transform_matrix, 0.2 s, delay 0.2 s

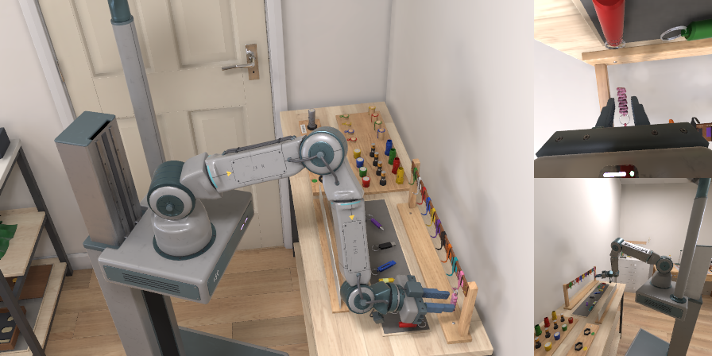R 724 40 92, 89 37 -25, -38 92 2, 29. Base. Camera 685 -926 1218, -30 73 -62, 94 32 -7
matrix: -0.241 -0.383 0.892 0.724 -0.081 0.924 0.375 0.040 -0.967 0.018 -0.254 0.092; gripper: 0.029
base: 0.000 0.000 0.000

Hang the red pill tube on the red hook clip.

matrix: -0.244 -0.383 0.891 0.711 -0.083 0.924 0.375 0.034 -0.966 0.018 -0.257 0.097
